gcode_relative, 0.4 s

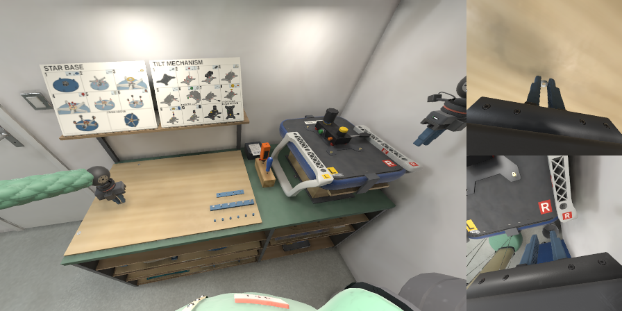R 528 -763 1171, 0 0 -100, 6 -100 0, 24. L 636 544 791, 0 0 -100, 29 -96 0, 14. Base. Head -6 43. Camera 140 -9 1534, 73 -7 -68, -10 -100 0

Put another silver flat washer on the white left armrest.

T1 G91 G1 X0.6 Y-0.4 Z-0.6
T2 G91 G1 X-11.0 Y-81.7 Z6.1 A0.0 B0.0 C-2.2 S0.3
